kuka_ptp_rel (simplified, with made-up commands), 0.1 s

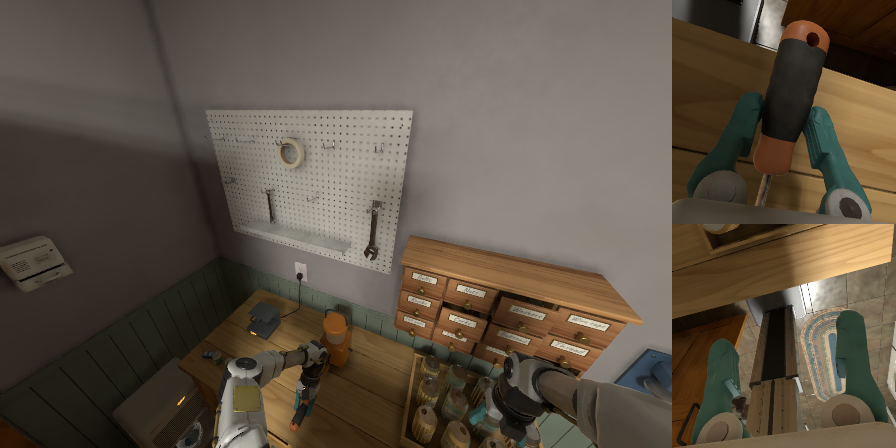R joints 2 10 2 126 -1 44 1, 385 -178 405, 0 0 -100, 0 -100 0, 72. L joints 61 110 58 73 90 -88 -160, 344 318 87, -57 -1 -82, -5 100 2, 30. Torso joints 972. Camera 26 40 1024, 80 38 -46, 43 -91 0

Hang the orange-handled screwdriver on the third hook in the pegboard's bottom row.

L: PTP_REL {A1 2.63, A2 -1.56, A3 1.09, A4 3.84, A5 0.32, A6 1.33, A7 5.54}
L: GRIP(0.0)
